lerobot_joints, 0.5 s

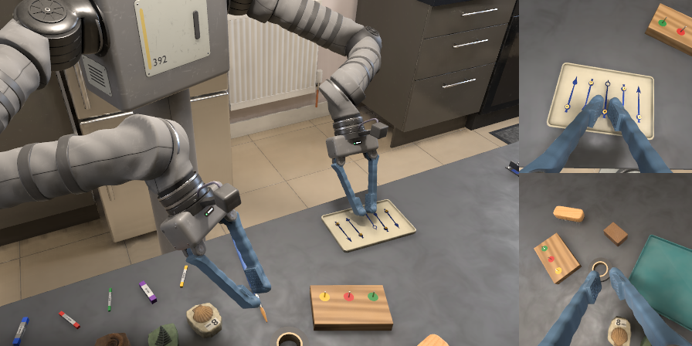R joints 63 59 -62 115 -147 82 16, 610 -263 135, 59 16 -79, 26 -97 0, 14. L joints 56 43 -71 117 -163 82 23, 564 109 33, 53 -26 -81, -43 -90 0, 8. Camera 904 -542 650, -57 57 -60, 71 71 0
{"right_j1.pos": 62.9, "right_j2.pos": 59.3, "right_j3.pos": -62.0, "right_j4.pos": 115.1, "right_j5.pos": -147.0, "right_j6.pos": 81.8, "right_j7.pos": 15.8, "right_grip.pos": 12, "left_j1.pos": 56.1, "left_j2.pos": 43.5, "left_j3.pos": -71.4, "left_j4.pos": 117.2, "left_j5.pos": -163.0, "left_j6.pos": 82.1, "left_j7.pos": 22.8, "left_grip.pos": 6}

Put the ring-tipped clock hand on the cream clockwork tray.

{"right_j1.pos": 62.9, "right_j2.pos": 59.3, "right_j3.pos": -62.0, "right_j4.pos": 115.1, "right_j5.pos": -147.0, "right_j6.pos": 81.8, "right_j7.pos": 15.8, "right_grip.pos": 12, "left_j1.pos": 55.9, "left_j2.pos": 43.6, "left_j3.pos": -73.0, "left_j4.pos": 116.6, "left_j5.pos": -163.4, "left_j6.pos": 79.7, "left_j7.pos": 24.5, "left_grip.pos": 14}
